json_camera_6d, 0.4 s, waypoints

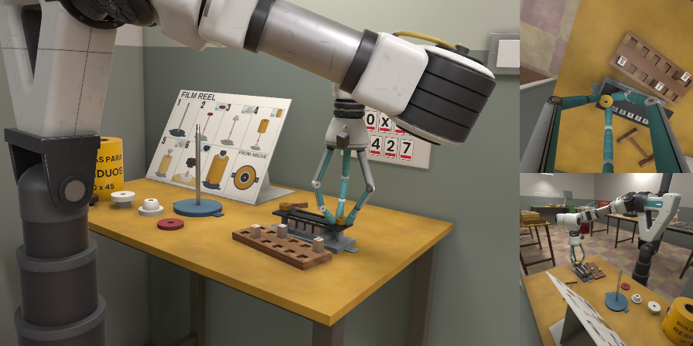R 162 90 970, -3 97 23, -70 -18 69, 18, tips 0 -17 198, 15 7 199, -8 10 198. Base. Camera 1162, 3 -97 -23
{"arm": {"position": [0.162, 0.090, 0.970], "rotation": [-0.711, 0.134, -0.690, -0.702, -0.184, 0.688], "gripper": 0.018, "thumb": [0.000, -0.017, 0.198], "index": [0.015, 0.007, 0.199], "middle": [-0.008, 0.010, 0.198]}, "base": [0.000, 0.000, 0.000]}

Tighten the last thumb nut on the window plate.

{"arm": {"position": [0.161, 0.090, 0.968], "rotation": [-0.775, 0.118, -0.621, -0.631, -0.193, 0.751], "gripper": 0.054, "thumb": [0.001, 0.021, 0.181], "index": [-0.038, -0.011, 0.169], "middle": [0.021, -0.034, 0.171]}, "base": [0.000, 0.000, 0.000]}
